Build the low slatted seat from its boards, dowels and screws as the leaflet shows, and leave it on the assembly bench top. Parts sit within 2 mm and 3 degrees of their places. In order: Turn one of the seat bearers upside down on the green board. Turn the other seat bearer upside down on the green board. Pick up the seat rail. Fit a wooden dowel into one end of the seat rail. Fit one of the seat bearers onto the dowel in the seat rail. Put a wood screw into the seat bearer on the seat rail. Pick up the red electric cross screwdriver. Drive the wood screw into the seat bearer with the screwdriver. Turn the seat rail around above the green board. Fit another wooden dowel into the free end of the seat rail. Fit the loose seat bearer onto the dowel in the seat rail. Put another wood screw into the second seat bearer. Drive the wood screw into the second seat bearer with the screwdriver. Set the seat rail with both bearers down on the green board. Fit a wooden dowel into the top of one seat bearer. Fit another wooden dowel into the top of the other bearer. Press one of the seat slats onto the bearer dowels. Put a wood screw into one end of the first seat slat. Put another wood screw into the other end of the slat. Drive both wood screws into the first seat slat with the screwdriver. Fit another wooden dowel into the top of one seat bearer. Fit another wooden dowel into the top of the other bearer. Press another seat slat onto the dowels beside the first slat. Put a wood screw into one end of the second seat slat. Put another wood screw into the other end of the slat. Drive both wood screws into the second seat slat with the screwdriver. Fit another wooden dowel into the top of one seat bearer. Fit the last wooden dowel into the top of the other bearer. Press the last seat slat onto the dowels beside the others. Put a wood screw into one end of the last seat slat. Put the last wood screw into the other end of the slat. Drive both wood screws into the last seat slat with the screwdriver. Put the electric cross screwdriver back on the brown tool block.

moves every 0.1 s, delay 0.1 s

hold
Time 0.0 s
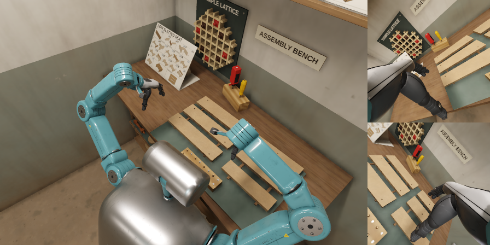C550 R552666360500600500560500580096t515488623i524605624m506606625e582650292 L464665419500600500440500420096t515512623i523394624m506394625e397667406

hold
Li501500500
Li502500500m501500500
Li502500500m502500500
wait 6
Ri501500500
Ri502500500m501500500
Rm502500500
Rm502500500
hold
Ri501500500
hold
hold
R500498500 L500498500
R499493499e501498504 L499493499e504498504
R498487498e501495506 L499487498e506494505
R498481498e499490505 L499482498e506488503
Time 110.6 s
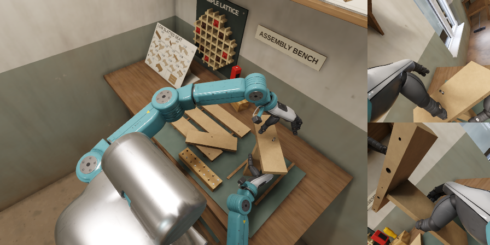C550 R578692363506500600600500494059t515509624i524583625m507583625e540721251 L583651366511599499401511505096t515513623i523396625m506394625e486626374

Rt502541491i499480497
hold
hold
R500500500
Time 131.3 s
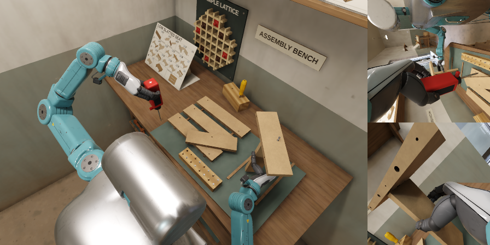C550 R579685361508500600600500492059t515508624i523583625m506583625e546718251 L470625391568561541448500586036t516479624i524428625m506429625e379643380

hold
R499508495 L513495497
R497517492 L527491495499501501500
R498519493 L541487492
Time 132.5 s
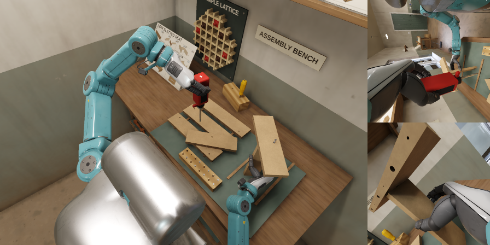C550 R578692362508500600600500492059t516508624i525583625m506583625e541720250 L515612382566566536452501588036t516479624i524428625m506429625e423626398

L556484487500501500500
R500500500 L557485486500501500500e551479484
L557486486500501500500e550478479
L557487486
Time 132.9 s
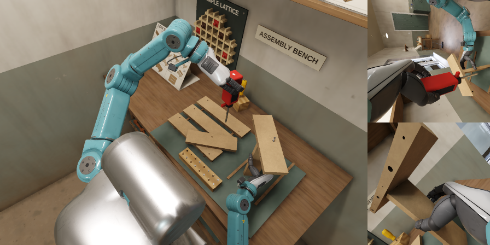C550 R578692363508500600600500492059t516508624i525583625m506583625e541720251 L539606376566568534453501588036t516479624i524428625m506429625e446617394

L556488486500500500500
L555492486
L552496486501500500500
L546501487
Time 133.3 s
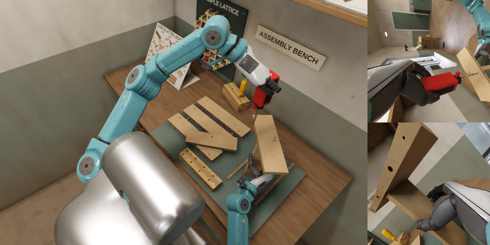C550 R578692363508500600600500492059t516508624i525583625m506583625e541720251 L566602370565569533454501589036t516479624i524428625m506429625e473610377

L539505489
L530510491502500500500
L522513494e513501483
L512514497e503503498
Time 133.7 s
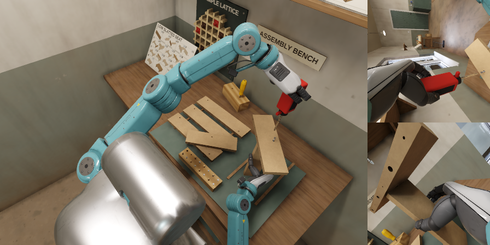C550 R578692363508500600600500492059t516508624i525583625m506583625e541720251 L580604365564569533454500589036t516479624i524428625m506429625e483609367

Rt503541491i498480497 L504512500501499499500
L500508501
L499502500
hold
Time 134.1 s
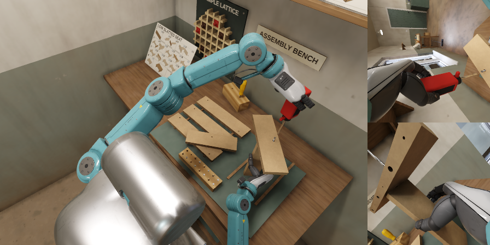C550 R578692363508500600600500492059t516508624i525583625m506583625e541720251 L583610365564568535453498588036t516479624i524428625m506429625e483611368

hold
hold
hold
hold
L499503500
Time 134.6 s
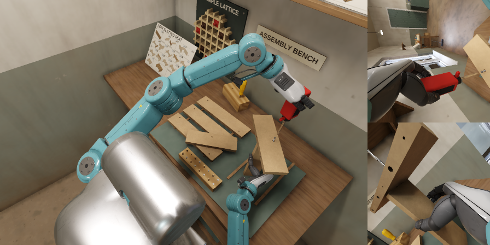C550 R578692363508500600600500492059t516508624i525583625m506583625e541720251 L583610364564568535453498588036t516479624i524428625m506429625e483611368

L498506499
L498507500
L498505499
hold
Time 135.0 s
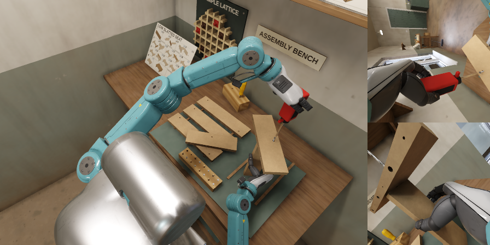C550 R578692363508500600600500492059t516508624i525583625m506583625e541720251 L583612364564568535453498588036t516479624i524428625m506429625e482612370

hold
L499499500
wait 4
L500500500
L500501499
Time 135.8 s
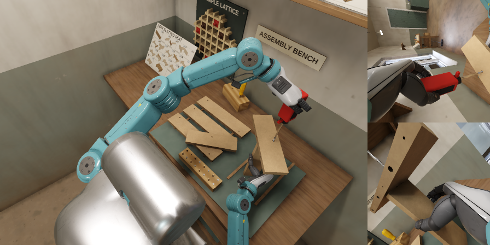C550 R578692363508500600600500492059t516508624i525583625m506583625e541720251 L582613364564568535453498588036t516479624i524428625m506429625e482613371

L499502499
L499502500
hold
L500501500
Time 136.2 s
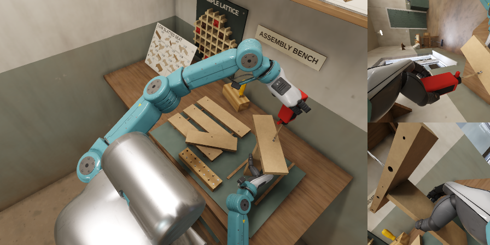C550 R578692363508500600600500492059t516508624i525583625m506583625e541720251 L582614364564568535453498588036t516479624i524428625m506429625e481613372

L500502500
Rt502541491i497480497 L499502500
L499503500
L500505500
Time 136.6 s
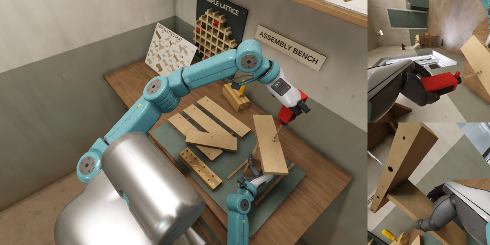C550 R578692363508500600600500492059t516508624i524583625m506583625e541720251 L582614364564568535453498588036t516479624i523428625m506429625e481614373

L501506501
L501508501
L502509502500500501500
L502509501
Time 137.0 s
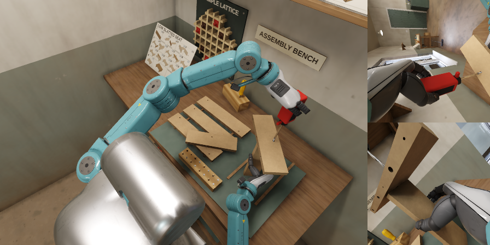C550 R578692363508500600600500492059t515508624i523583625m506583625e541720251 L582615364565568535453499588035t515479624i523428625m506428625e481614374

L502509501
hold
L502509502
L502509502
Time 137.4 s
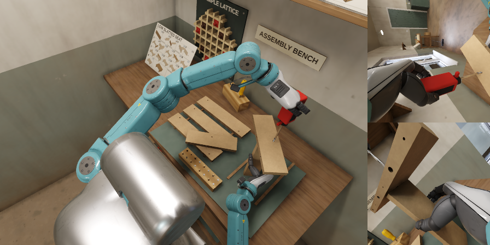C550 R578692363508500600600500492059t515508624i523583625m506583625e541720251 L582615364565568535453499588035t515479624i523428625m506428625e481615374

hold
hold
L502509501
hold
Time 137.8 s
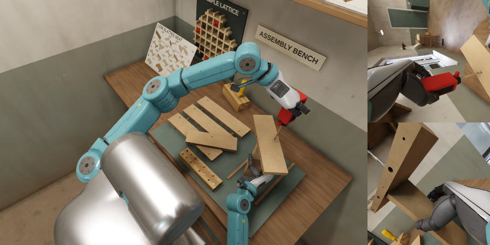C550 R578692363508500600600500492059t515508624i523583625m506583625e541720251 L582615364565568535453499588035t515479624i523428625m506428625e481615374

hold
hold
hold
hold
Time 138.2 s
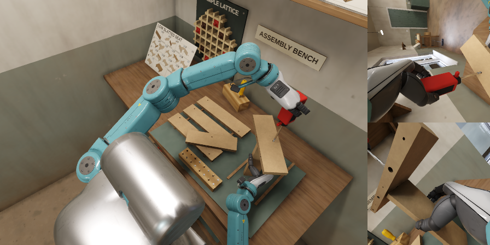C550 R578692363508500600600500492059t515508624i523583625m506583625e541720251 L582616364565568535453499588035t515479624i523428625m506428625e481615374

hold
hold
hold
hold
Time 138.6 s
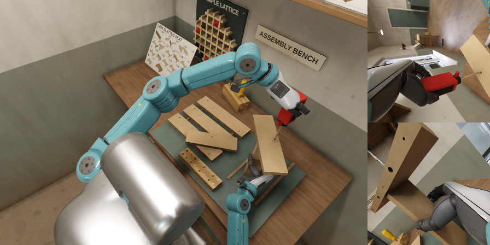C550 R578692363508500600600500492059t515508624i523583625m506583625e541720251 L582616364565568535453499588035t515479624i523428625m506429625e481615374

L501509501
L502511501
Rt501541491m500480495
hold
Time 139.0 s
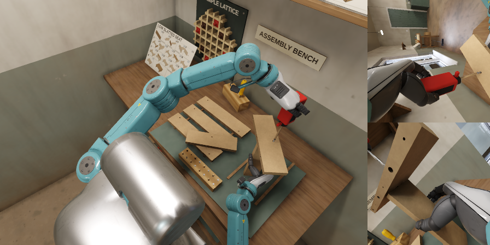C550 R578692363508500600600500492059t515508624i523583625m506583625e541720251 L582616364565567535453499588035t515479624i523428625m506429625e480615374

hold
L502511502
hold
hold
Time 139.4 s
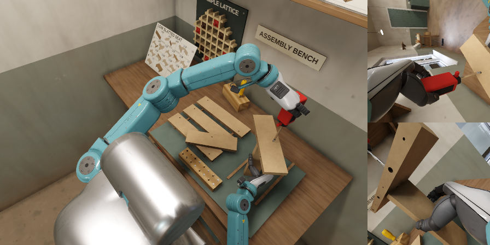C550 R578692363508500600600500492059t515508624i523583625m506583625e541720251 L583616364565567535453499588035t515479624i523428625m506429625e480616375

hold
L501511501
hold
hold
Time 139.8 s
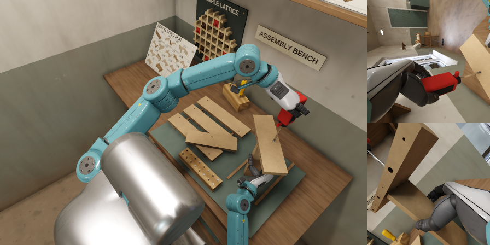C550 R578692363508500600600500492059t515508624i523583625m506583625e541720251 L583617364565567535453499588035t515479624i523428625m506429625e480616375

hold
L502511502
hold
hold
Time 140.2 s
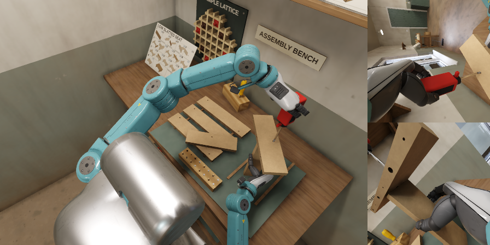C550 R578692363508500600600500492059t515508624i523583625m506583625e541720251 L582617364565567535453499588035t515479624i523428625m506429625e480616375

L502511502
hold
hold
L502511502
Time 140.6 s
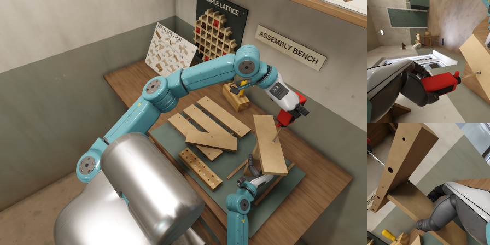C550 R578692363508500600600500492059t515509624i523583625m506583625e541720251 L582617364565567535453499588035t515479624i523428625m506429625e480616375

hold
L502511502
hold
L502511502
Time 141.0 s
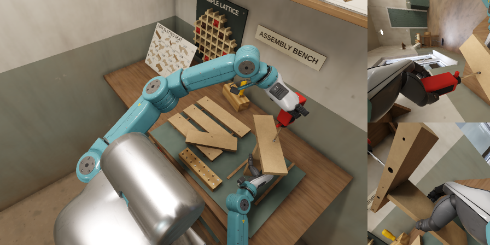C550 R578692363508500600600500492059t515508624i523583625m506583625e541720251 L582617364565567535453499588035t515479624i523428625m506429625e480616375

hold
L502511502
hold
L502511502
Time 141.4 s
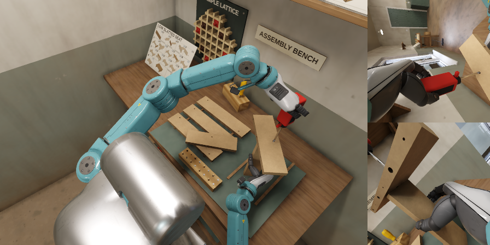C550 R578692363508500600600500492059t515508624i523583625m506583625e541720251 L582617364565567535453499588035t515479624i523428625m506429625e480616375

hold
L502511502
L502512502
hold
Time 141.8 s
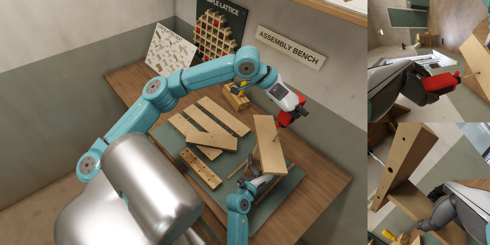C550 R578692363508500600600500492059t515508624i523583625m506583625e541720251 L582618364565567535453499588035t515479624i523428625m506429625e480616375

hold
hold
L502512502
hold
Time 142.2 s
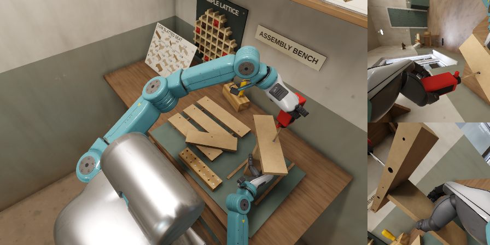C550 R578692363508500600600500492059t515508624i523583625m506583625e541720251 L582618364565567535452499588035t515479624i523428625m506429625e480616376

hold
L502512502
hold
L502512502
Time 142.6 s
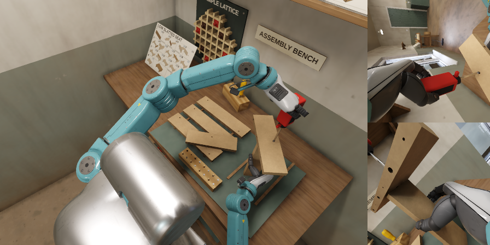C550 R578692363508500600600500492059t515508624i523583625m506583625e541720251 L582618364565567536452499588035t515479624i523428625m506429625e480616376

hold
L503512502
hold
L502513501
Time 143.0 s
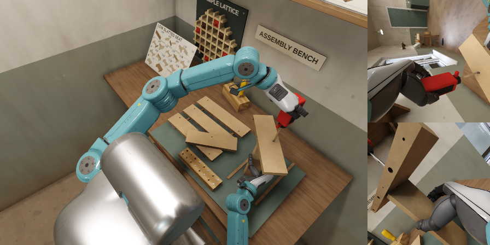C550 R578692363508500600600500492059t515509624i523583625m506583625e541720251 L582618364565567536452500588035t515479624i522428625m506429625e480617376

hold
hold
hold
L503513502
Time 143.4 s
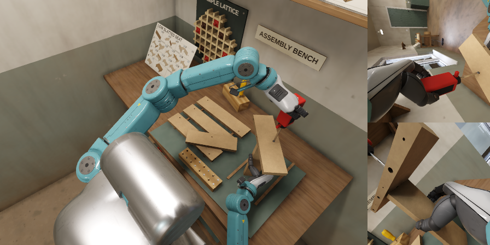C550 R578692363508500600600500492059t515509624i523583625m506583625e541720251 L582618364565567536452499588035t515479624i522428625m506429625e480617376

hold
L502513502
L502513502
hold
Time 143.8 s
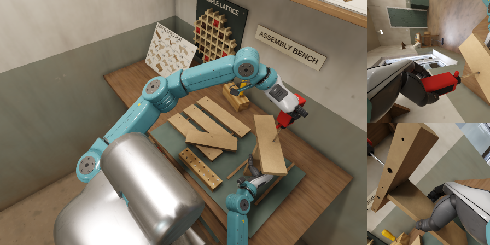C550 R578692363508500600600500492059t515508624i523583625m506583625e541720251 L582619364565567536452499588035t515479624i522428625m506429625e480617376

hold
L502513502
hold
L502514502
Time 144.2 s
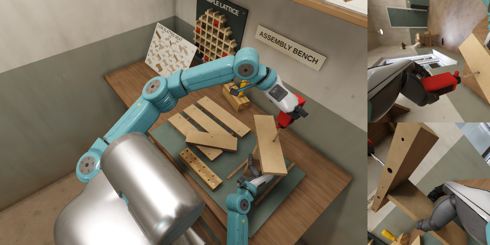C550 R578692363508500600600500492059t515509624i523583625m506583625e541720251 L582619364565567536452499588035t515479624i522428625m505429625e480617376

hold
hold
hold
L503514501
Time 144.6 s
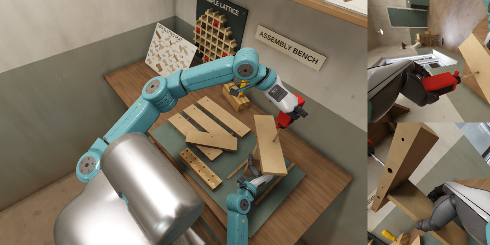C550 R578692363508500600600500492059t515509624i523583625m506583625e541720251 L582619364565567536452500588035t515479624i522428625m505429625e480617376

hold
hold
Rt503541491
hold
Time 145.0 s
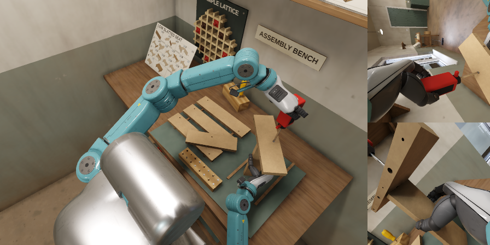C550 R578692363508500600600500492059t515509624i523583625m506583625e541720251 L582619364565567536452500588035t515479624i522428625m505429625e480617376

hold
R500501501 L502513502
hold
hold
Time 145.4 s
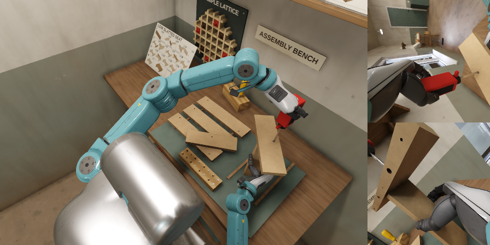C550 R578692363508500600600500492059t515508624i523583625m506583625e541720251 L583619364565567536452499588035t515479624i522428625m505429625e480617376

hold
hold
hold
L502514501
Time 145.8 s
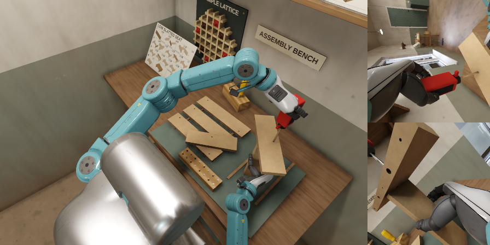C550 R578692363509500600600500491059t515508624i523583625m506583625e541720251 L582619364565567536452499588035t515479624i522428625m505429625e480617376

L502515501
hold
L503515502
L503515502
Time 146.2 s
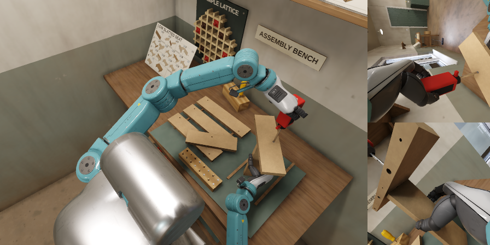C550 R578692363509500600600500491059t515509624i523583625m506583625e541720251 L582619364565567536452500588035t515479624i522428625m505429625e479617377

hold
hold
hold
L503516501
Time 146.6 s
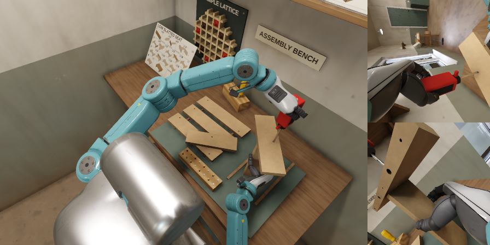C550 R578692363509500600600500491059t515508624i523583625m506583625e541720251 L582620364565567536452500588035t515479624i522428625m505429625e479617377

hold
hold
hold
hold
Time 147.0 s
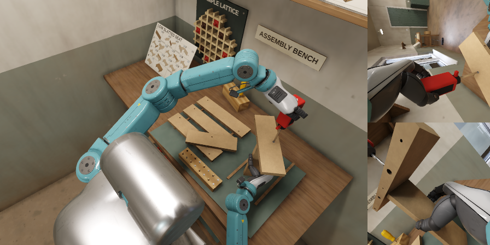C550 R578692363509500600600500491059t515509624i523583625m506583625e541720251 L582620364565567536452500588035t515479624i522428625m505429625e479618377

L502516502
hold
hold
hold
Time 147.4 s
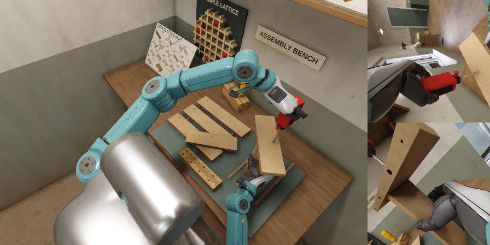C550 R578692363509500600600500491059t515509624i523583625m506583625e541720251 L582620364565567536452500588035t515479624i522428625m505429625e479618377

L503516502
hold
hold
L503516502
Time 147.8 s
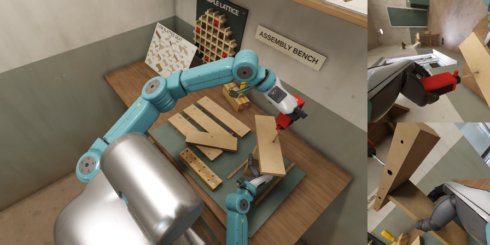C550 R578692363509500600600500491059t515509624i523583625m506583625e541720251 L582620364565567536452500588035t515478624i522427626m505428625e479618377

hold
hold
hold
hold
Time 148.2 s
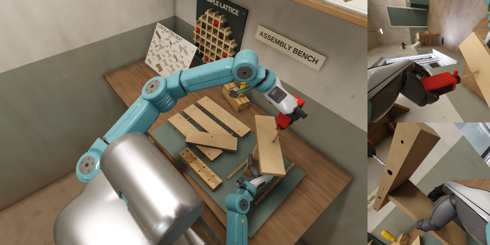C550 R578692363509500600600500491059t515508624i523583625m506583625e541720251 L582620364565567536452500587035t515478624i522427626m505428625e479618377

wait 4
L503517502
hold
hold
hold
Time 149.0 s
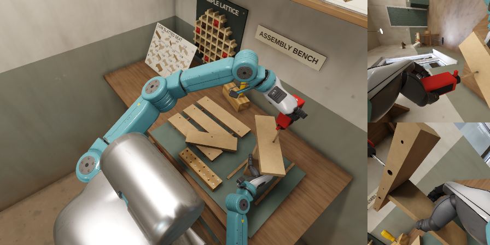C550 R578692363509500600600500491059t515509624i523583625m506583625e541720251 L582620364565567536451500587035t516478624i522427626m505428625e479618377

hold
L502511502
L502506501
L502501501
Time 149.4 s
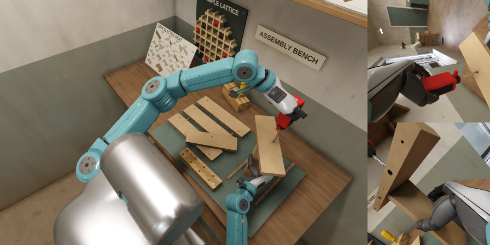C550 R578692363509500600600500491059t515508624i523583625m506583625e541720251 L582620364565567536451499587035t516478624i522427626m505428625e479618377

L501497500
L500492500e501493494
L498487500
L488482503
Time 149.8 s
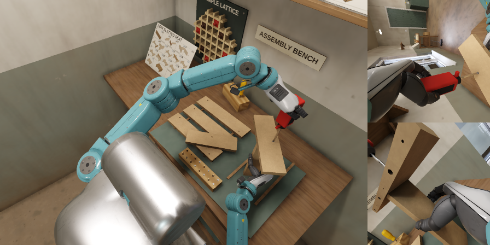C550 R578692363508500600600500492059t515508624i523583625m506583625e541720251 L583619364564569535453498588036t517479624i523428626m506428625e481616375

L475482505500500499500
L461483510
L452486512500499498500
L446491513e452500530
